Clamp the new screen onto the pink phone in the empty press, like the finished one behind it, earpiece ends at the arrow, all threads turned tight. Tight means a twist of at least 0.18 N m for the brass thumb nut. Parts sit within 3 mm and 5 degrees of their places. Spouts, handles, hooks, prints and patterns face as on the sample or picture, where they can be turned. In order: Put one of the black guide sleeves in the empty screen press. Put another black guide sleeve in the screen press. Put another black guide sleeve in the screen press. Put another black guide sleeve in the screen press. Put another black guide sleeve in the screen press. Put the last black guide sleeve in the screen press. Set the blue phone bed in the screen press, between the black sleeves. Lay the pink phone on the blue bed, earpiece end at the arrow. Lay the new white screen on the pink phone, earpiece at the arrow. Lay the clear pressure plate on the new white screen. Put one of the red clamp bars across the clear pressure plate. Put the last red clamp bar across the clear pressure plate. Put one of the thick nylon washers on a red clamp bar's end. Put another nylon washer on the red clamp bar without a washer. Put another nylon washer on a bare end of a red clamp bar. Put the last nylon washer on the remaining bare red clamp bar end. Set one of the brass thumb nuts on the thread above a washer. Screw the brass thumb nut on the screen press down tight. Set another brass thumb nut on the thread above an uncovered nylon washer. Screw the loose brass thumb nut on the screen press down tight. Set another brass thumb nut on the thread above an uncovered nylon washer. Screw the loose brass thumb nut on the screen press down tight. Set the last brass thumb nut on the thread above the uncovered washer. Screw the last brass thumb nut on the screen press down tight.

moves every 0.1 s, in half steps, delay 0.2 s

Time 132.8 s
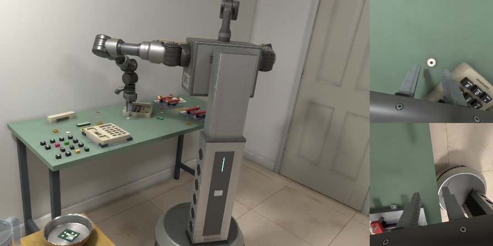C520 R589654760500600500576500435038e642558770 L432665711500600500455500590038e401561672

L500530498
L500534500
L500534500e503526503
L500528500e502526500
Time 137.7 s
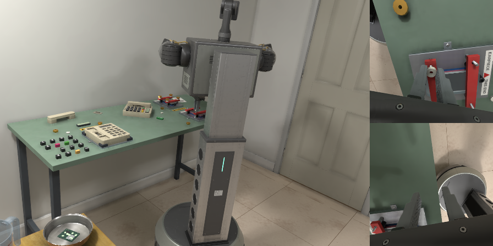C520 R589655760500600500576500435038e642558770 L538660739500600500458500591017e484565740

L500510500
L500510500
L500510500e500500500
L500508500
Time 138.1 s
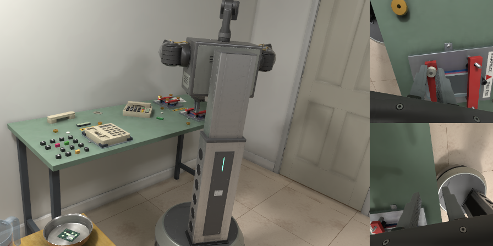C520 R589655760500600500576500435038e642558770 L538662739500600500458500591017e484566740

L500504500
hold
hold
L500502500500500500511
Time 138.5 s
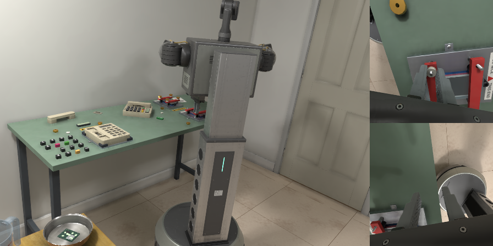C520 R589654760500600500576500435038e642558770 L538664739500600500458500591017e485566740

hold
hold
hold
hold
hold
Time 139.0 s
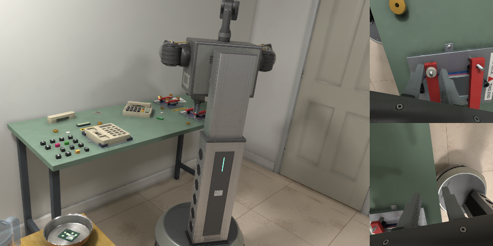C520 R589655760500600500576500435038e642558770 L538664739500600500458500591028e485567740

L495490497
L485480498
L455464493
L424456486
L389466478
L367482471e371474468
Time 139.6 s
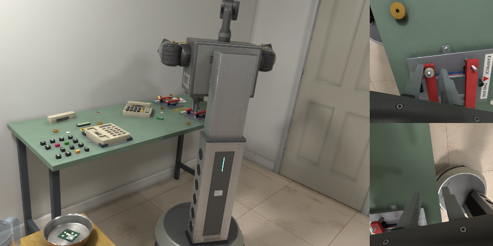C520 R590655760500600500576500435038e642558770 L533659738500600500458500591028e476562740

L359496465
L361498462500498500510
L364500459
L364500457
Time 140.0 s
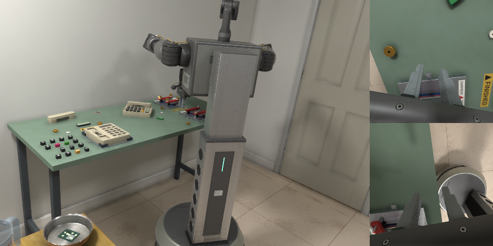C520 R589654760500600500576500435038e642558770 L507656732500600500458500591028e450558731

L367502453498500500500e379492410
L366500449
L370500448
L373500445
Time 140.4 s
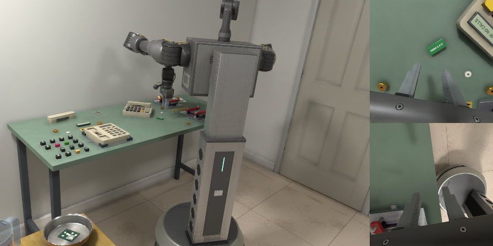C520 R589654760500600500576500435038e642558770 L480656724500600500458500591038e425557713

L376500440
L375500438e420496351
L379500435500498502500e436498349
L380500433e449500346
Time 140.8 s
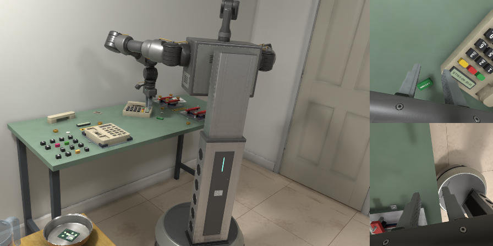C520 R589655760500600500576500435038e642558770 L455656712501600500458500591038e405557685

L383500428e463506342
L383498426
L386502421
L387500419
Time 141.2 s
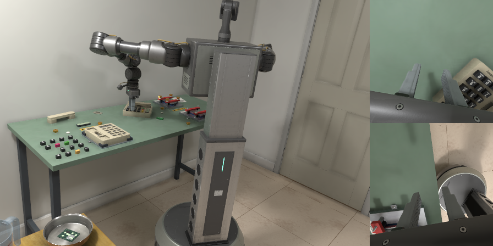C520 R589654760500600500576500435038e642558770 L431656699500600500457500590038e397558653

L389500416500498500500
L390500414
L392500411
L395500409e524506414
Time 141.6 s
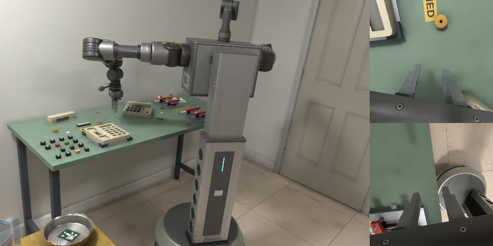C520 R589655760500600500576500435038e642558770 L409656682501600500456500590038e399563625

L396500404e523494428
L397500402e521484441
L396502398e519488452
L400510397e514494466
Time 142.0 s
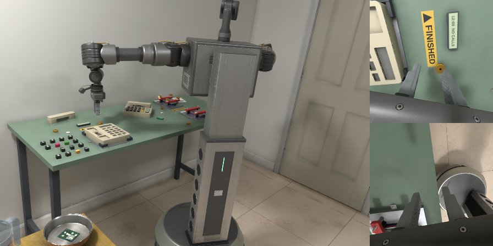C520 R589654760500600500576500435038e642558770 L388656664501600500456500590038e404563609

L410528401e508500482
L423546412e500504500
L445544437499500502500
L469530466
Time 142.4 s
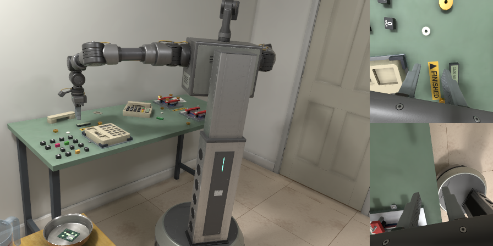C520 R589654760500600500576500435038e642558770 L369659643501600500456500590038e406562605

L487516489
hold
L500500502
hold
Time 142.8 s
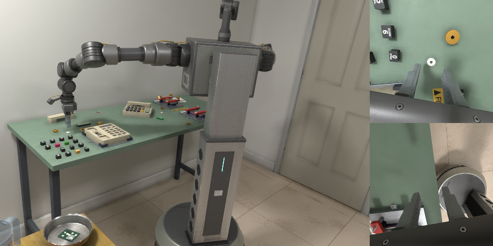C520 R589654760500600500576500435038e642558770 L363665637500600500456500590038e406563607

L500500500
L500506500
L500514500
L500524500
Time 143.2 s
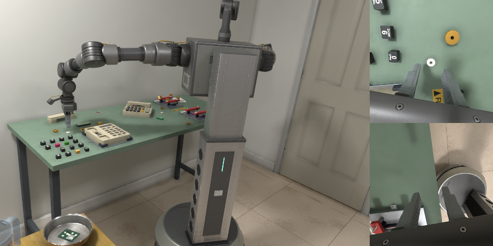C520 R589654760500600500576500435038e642558770 L363665637500600500456500590038e406563607

L500532498
L500534498
L500532500
L500524500
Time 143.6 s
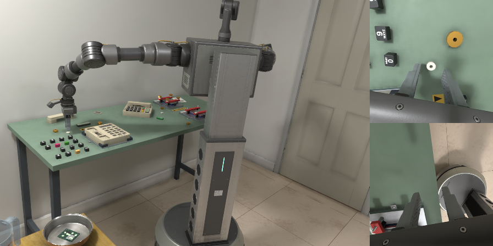C520 R589654760500600500576500435038e642558770 L363671636500600500456500590038e404564610

L500516500
L500510500500500500474e497496511
Le496494509
L502502500
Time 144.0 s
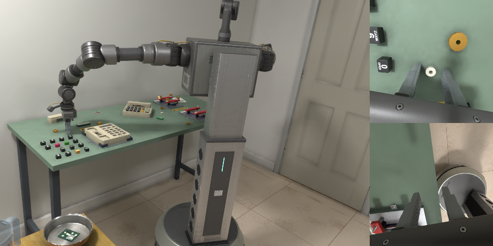C520 R589654760500600500576500435038e642558770 L363675637500600500456500590034e403564613

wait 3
L500500500500500500493
L500500500500500500504
hold
hold
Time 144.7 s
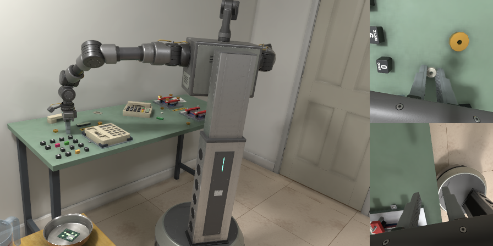C520 R589655760500600500576500435038e642558770 L363675637500600500456500590017e403563613

L500494500
L500482502
L511458512
L527434526
L554420553
L578420575
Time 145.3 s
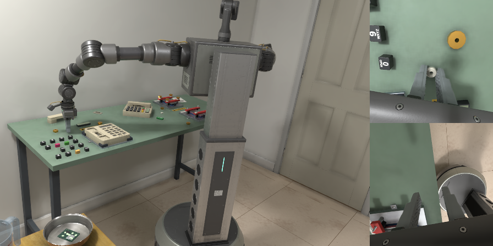C520 R589654760500600500576500435038e642558770 L364670638500600500456500590017e405562608

L595442592
L600466597
L605488600
L606498597
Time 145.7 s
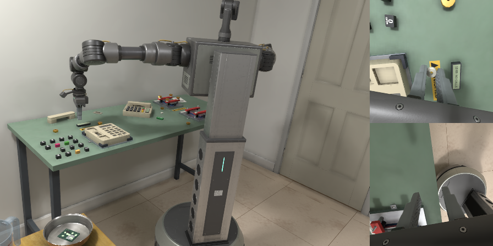C520 R589654760500600500576500435038e642558770 L380656653499600500456500590017e405560607

L608500595
L607500593
L612500594
L611500592500502500500
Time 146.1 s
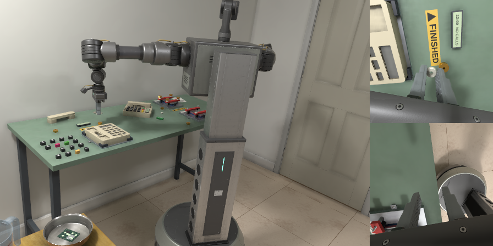C520 R589654760500600500576500435038e642558770 L400655672500600500456500590017e401561620

L610500588
L612500588e489508639
L612500586e503506652
L614498585e515504659
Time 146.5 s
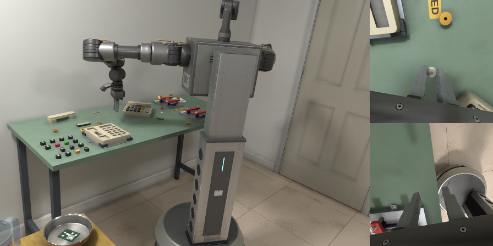C520 R589654760500600500576500435038e642558770 L422656690499600500457500590017e397564645

L617500582500500498500e527502660
L617498582e545494664
L617498580e561488662
L618498578e577476660
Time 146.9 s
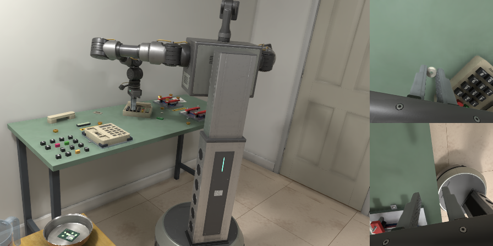C520 R589655760500600500576500435038e642558770 L445656707500600500457500590017e402564678

L617500574500502500500e590486647
L618500576e596496631
L622500575e603504617
L623500573e608502605
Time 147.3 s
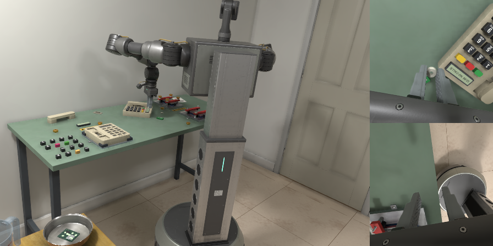C520 R589655760500600500576500435038e642558770 L468656722500600499457500590017e420561707

L623498571e614500593
L624498568e622490585
L626498568e628482576
L625500566502502500500e629486563
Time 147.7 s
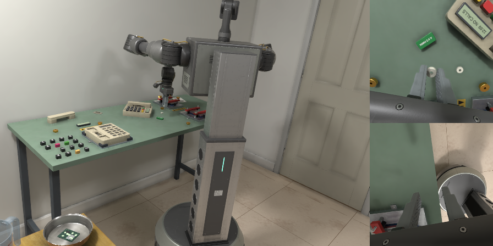C520 R589655760500600500576500435038e642558770 L492656737500600499457501591017e443561727

L616504560
L604508553
L573514536
L540518519
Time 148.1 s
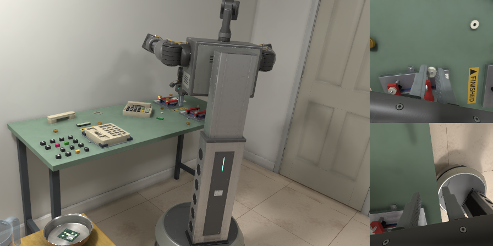C520 R589655760500600500576500435038e642558770 L517656750500600499458500591017e467560737

L514514507
hold
hold
hold
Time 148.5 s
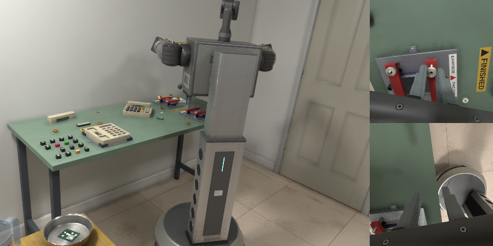C520 R589655760500600500576500435038e642558770 L524659753500600500458500591017e472563739

hold
L500502500
L498504500
L498508499
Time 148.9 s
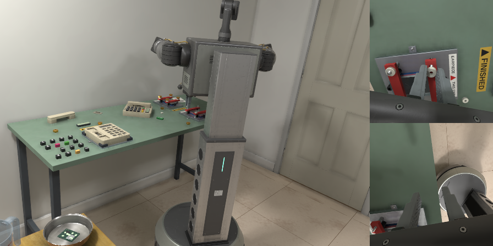C520 R589655760500600500576500435038e642558770 L524659753500600500458500591017e472563739

L500508500
L500510500
L500510500
L500512498
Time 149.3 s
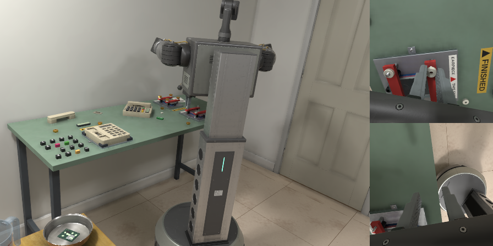C520 R589655760500600500576500435038e642558770 L524661754500600500458500591017e472564739

L500512498
L500510500
L500510500
L500508500
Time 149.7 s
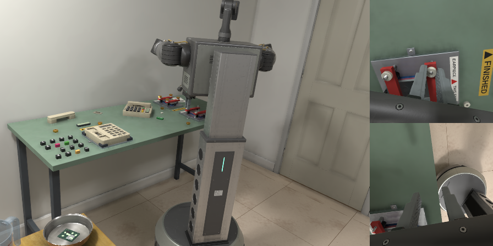C520 R589655760500600500576500435038e642558770 L524663753500600500458500591017e472566739

hold
hold
L500502500500500500511
hold
hold
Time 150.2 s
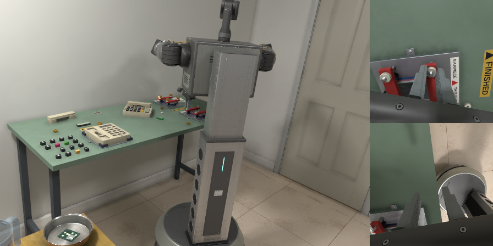C520 R589654760500600500576500435038e642558770 L524664753500600500458500591017e473566739

hold
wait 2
L500492500
L498482499
L485468499
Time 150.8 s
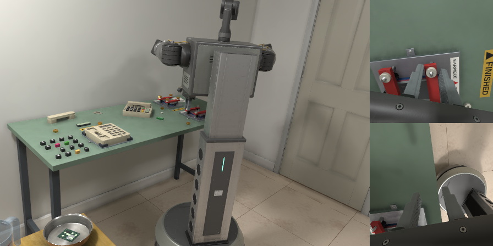C520 R589655760500600500576500435038e642558770 L524664753500600500458500591028e473566739

L467462500500500500510
L433470502500498500500e438470484
L397486501e413474474
L373500503500498500500
